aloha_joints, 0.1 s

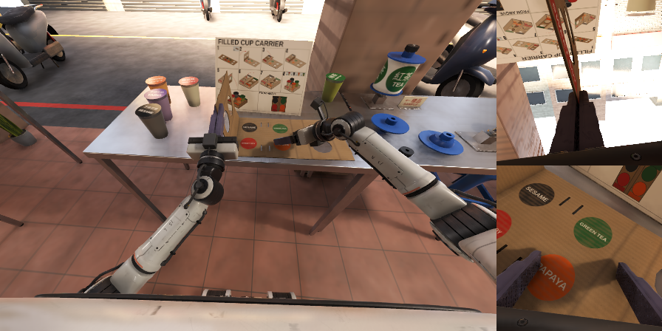R joints 48 34 -47 85 -128 53 4, 669 -149 820, 62 38 -69, 52 -86 -1, 108. L joints 13 11 -37 108 -70 -40 78, 601 104 984, 97 0 25, 2 100 -7, 2. Torso joints 300. Base. Camera 145 3 1264, 64 2 -77, 3 -100 0
[0.224, 0.198, -0.643, 1.889, -1.214, -0.696, 1.365, 0.02, 0.835, 0.593, -0.828, 1.477, -2.237, 0.931, 0.074, 0.85, 0.300, 0.000, 0.000, 0.000]

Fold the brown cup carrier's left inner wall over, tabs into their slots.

[0.280, 0.191, -0.725, 1.850, -1.221, -0.703, 1.172, 0.00, 0.833, 0.584, -0.833, 1.445, -2.207, 0.939, 0.060, 0.85, 0.300, 0.000, 0.000, 0.000]
